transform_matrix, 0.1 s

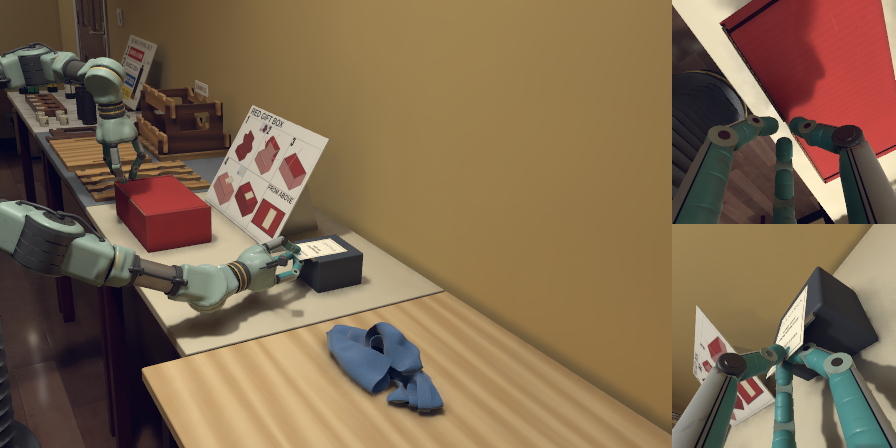R 768 -427 74, 94 33 -1, -1 0 -100, 2, tips 0 -7 146, 7 6 145, -10 6 145. L 537 24 142, 13 0 -99, 99 2 13, 14, tips 0 15 147, 13 -7 146, -13 -7 146. Base. Camera 168 -1548 635, 49 79 -36, 86 -51 5
right matrix: 0.328 -0.005 0.945 0.768 -0.945 -0.001 0.328 -0.427 -0.001 -1.000 -0.005 0.074; gripper: 0.002; thumb: 0.000 -0.007 0.146; index: 0.007 0.006 0.145; middle: -0.010 0.006 0.145
left matrix: -0.022 0.992 0.125 0.537 1.000 0.022 0.001 0.024 -0.002 0.125 -0.992 0.142; gripper: 0.014; thumb: 0.000 0.015 0.147; index: 0.013 -0.007 0.146; middle: -0.013 -0.007 0.146
base: 0.000 0.000 0.000

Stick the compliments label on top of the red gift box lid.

right matrix: 0.327 -0.008 0.945 0.767 -0.945 -0.002 0.327 -0.428 0.000 -1.000 -0.008 0.075; gripper: 0.033; thumb: 0.000 0.023 0.122; index: -0.027 -0.016 0.110; middle: 0.024 -0.014 0.113
left matrix: -0.022 0.992 0.128 0.540 1.000 0.022 0.001 0.024 -0.001 0.128 -0.992 0.143; thumb: 0.000 0.014 0.147; index: 0.013 -0.008 0.146; middle: -0.013 -0.008 0.147
